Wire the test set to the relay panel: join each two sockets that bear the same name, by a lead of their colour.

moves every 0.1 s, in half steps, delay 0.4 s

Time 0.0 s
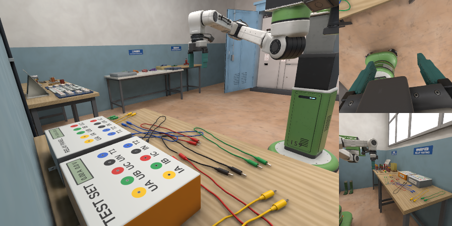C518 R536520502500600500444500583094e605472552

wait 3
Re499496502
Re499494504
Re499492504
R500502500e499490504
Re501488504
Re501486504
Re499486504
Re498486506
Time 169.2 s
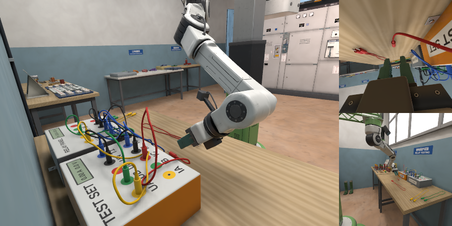C518 R506567376446560559426499433022e519486412

hold
R494506506502502501500
R483518519502508501500
R475526529501512503500
R472528532501512503500
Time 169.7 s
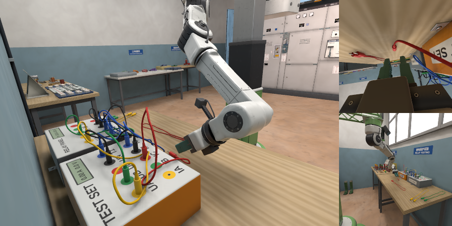C518 R504571378445559559427500432022e521489413

R475528527502510501500e499518510
R482526521e501514504
R491522514
R495516509
R497506503
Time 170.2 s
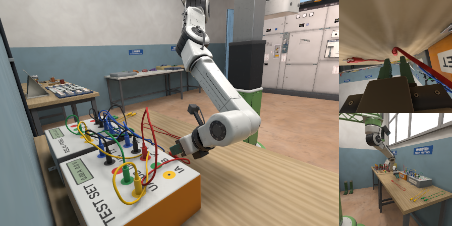C518 R499576384449557564422500438022e519493416

hold
R500500500
R500500500500500500478
hold
hold
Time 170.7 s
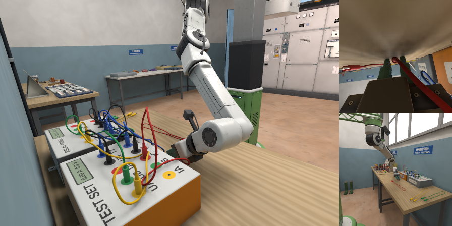C518 R497581386450557565421500439022e519496417

hold
hold
hold
hold
hold
hold
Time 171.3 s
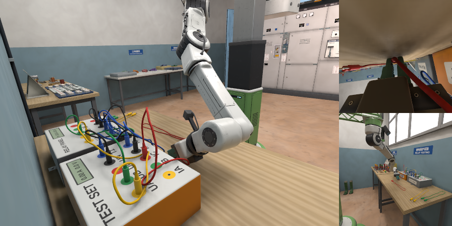C518 R497581386450557565421500439013e520496417

hold
R499474504
R495448507498502499500
R486430516493506495500
R482428526491510490500e381414513
R475426534483514488500e373410529
R470426542474520482500e359410556
R463426551467526480500e355410580
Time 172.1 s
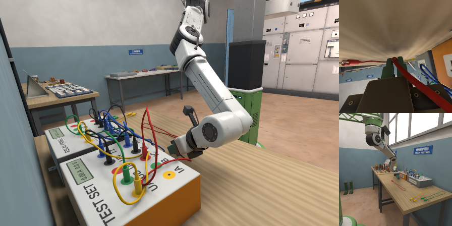C518 R496576387450557565421500439012e511490416

R458430559463530478500
R454434564461532480500
R447440566458532481500
R442446567455532482500e398444668
R440450568454532486500
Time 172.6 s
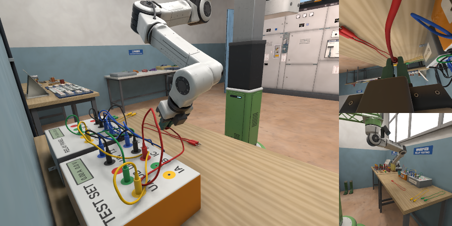C518 R490557396467575558413499451012e476467427

R436452567455530488500
R432456565455530490500e464472691
R425458563453530494500
R418458558455530497500
R412460550454530499500
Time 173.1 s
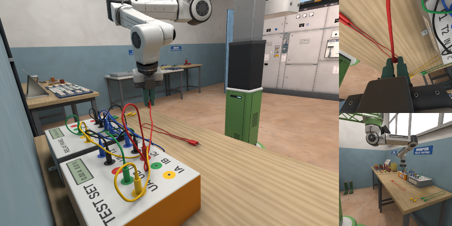C518 R476542413493595529403500477012e447451468

R404466538454530503500
R394468524454530505500e541534631
R387478500453530507500
R386494481456530510500e527570554
R398528466464526511500e517588519
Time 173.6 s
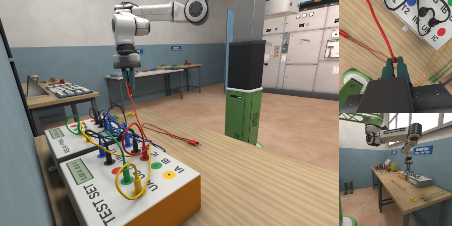C518 R456531429501599488400501504012e445448518

R414560461473518510500e510598491
R444586467485510505500e506592477
R468594478495504502500e507576475
R488584487497502501500e507560479
R498564495
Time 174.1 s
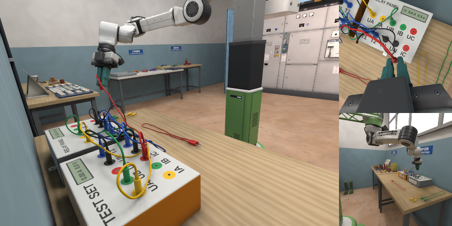C518 R427528428486587452405501530012e453463539

R501534498
hold
hold
hold
hold
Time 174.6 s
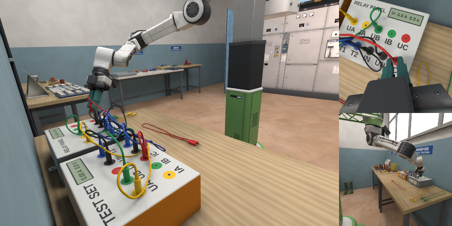C518 R418548423482582446406502534012e455481534

hold
hold
R500498500
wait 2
R500500500
R499508502
R499514502
R499514502
R500510500
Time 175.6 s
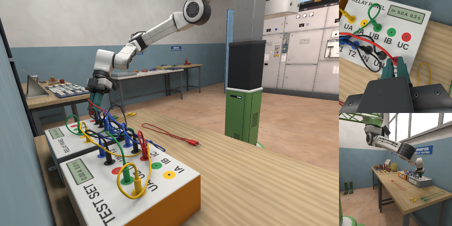C518 R418550423482582446406502534012e455482534

R500510500
R500510500
R500508500
hold
hold
